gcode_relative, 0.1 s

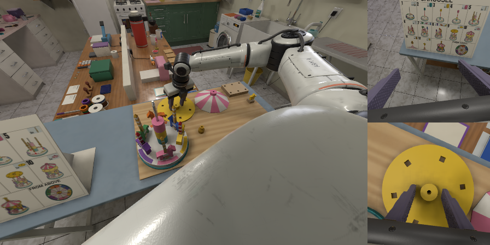R 538 -306 35, 26 -2 -97, -7 -100 0, 56. L 234 420 351, 65 0 -76, 0 -100 0, 128. Base. Head -37 52. Camera 130 -46 498, 49 -38 -78, -61 -80 0

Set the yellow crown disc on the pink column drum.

T1 G91 G1 X0.0 Y0.0 Z0.0 A0.0 B0.0 C0.0 S16.2
